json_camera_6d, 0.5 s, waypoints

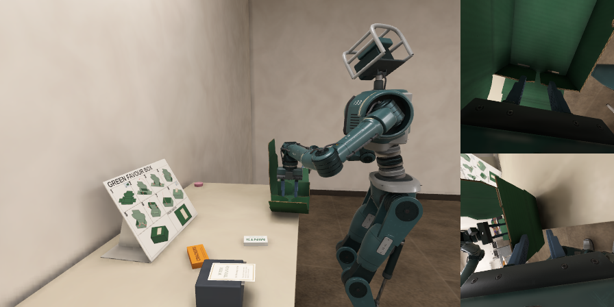R 406 125 1619, -51 66 -55, 18 71 68, 36. L 270 184 1287, 1 99 16, 96 3 -28, 45. Base. Camera 1266, -4 -99 -16
{"right": {"position": [0.406, 0.125, 1.619], "rotation": [-0.838, -0.251, 0.484, 0.182, 0.709, 0.682], "gripper": 0.036}, "left": {"position": [0.270, 0.184, 1.287], "rotation": [0.286, -0.158, 0.945, 0.958, 0.032, -0.285], "gripper": 0.045}, "base": [0.000, 0.000, 0.000]}

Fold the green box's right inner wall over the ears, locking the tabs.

{"right": {"position": [0.356, 0.126, 1.560], "rotation": [-0.834, -0.265, 0.483, 0.177, 0.702, 0.690], "gripper": 0.071}, "left": {"position": [0.270, 0.197, 1.289], "rotation": [0.286, -0.159, 0.945, 0.958, 0.019, -0.287], "gripper": 0.048}, "base": [0.000, 0.000, 0.000]}
